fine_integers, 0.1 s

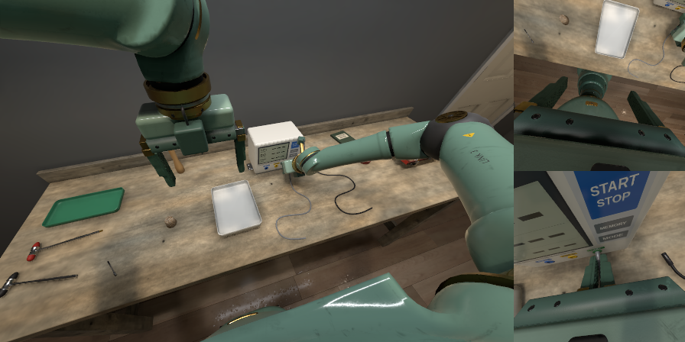R 583 -290 885, 64 1 -77, 1 -100 0, 6. L 349 7 1193, 0 0 -100, 0 -100 0, 110. Camera 130 -22 1415, 65 -19 -74, -27 -96 0
58276,-28975,88507,-29483,-124,-10750,612,34944,690,119328,-31407,-11,26,11000

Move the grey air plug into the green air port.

58001,-28921,88538,-29458,-151,-10795,0,34903,712,119350,-31409,0,7,11000
